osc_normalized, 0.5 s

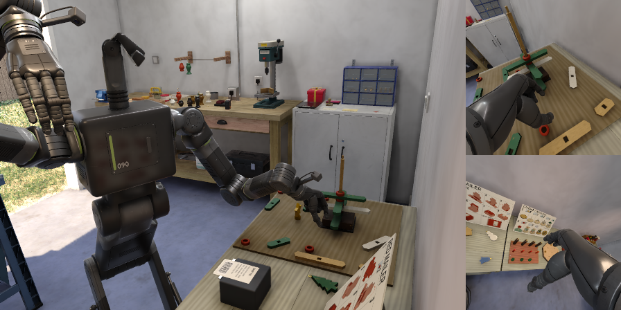R 440 -263 602, 0 0 -100, 100 0 0, 96, tips 15 -12 123, 21 106 124, 4 106 125, -13 107 122, -28 104 102. L 418 485 125, 40 14 -91, 32 -95 0, 27, tips 15 -17 124, 15 -76 126, 6 -44 74, -10 -40 66, -22 -39 60. Base. Camera 1117 -381 739, -77 55 -33, 60 80 -4

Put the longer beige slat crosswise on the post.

[0.002, -0.003, -0.001, 0.000, 0.000, 0.000, -1.00, 0.000, 0.000, 0.000, 0.000, 0.000, 0.000, 0.000, 0.000, 0.000, 0.000, 0.000, 0.000, 0.000, 0.000, 0.000, 0.210, -0.333, -0.387, 0.037, -0.106, 0.199, 0.44, 0.000, 0.000, 0.000, 0.000, 0.000, 0.000, 0.000, 0.000, 0.000, 0.000, 0.000, 0.000, 0.000, 0.000, 0.000, 0.000, 0.000, 0.000]
